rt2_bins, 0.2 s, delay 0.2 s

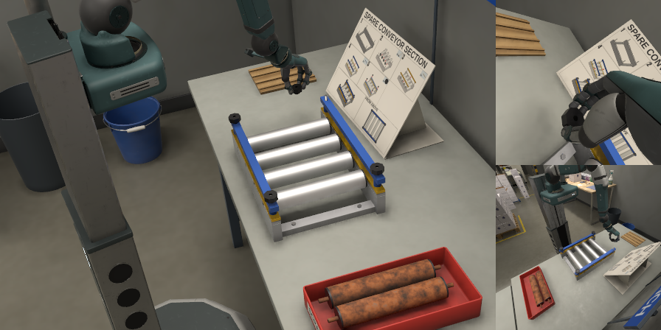R 590 169 143, 1 1 -100, 96 27 1, 27, tips 16 25 124, 24 67 125, 6 67 125. Base. Camera -208 -1425 1220, 28 75 -60, 89 -44 -12

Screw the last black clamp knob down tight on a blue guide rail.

0 138 120 130 128 128 123 223 128 128 128 128 128 128 128 128 128 128 128 128
